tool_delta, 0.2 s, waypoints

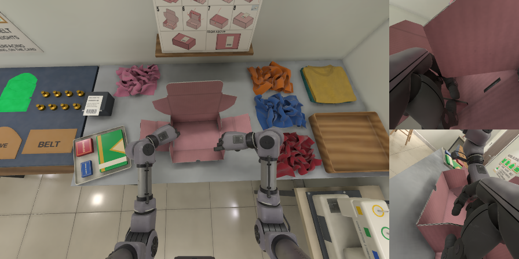R 128 699 177, -27 96 8, -96 -27 0, 18, tips 16 24 109, 23 69 109, 5 44 70, -11 40 66, -27 38 59. L -109 741 273, 8 82 57, -93 27 -26, 0, tips 9 -36 110, 21 -46 108, 5 -45 63, -12 -43 54, -28 -40 51. Base. Head 0 69. Camera 1571, 0 93 36, 100 0 0

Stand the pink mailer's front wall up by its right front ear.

R502499505500500501495t500504500i500496500m500499504r500501500l500500500 L506503508499505499500t510481488i499512489m500500500r500500501l500500500 B500500500 E499500
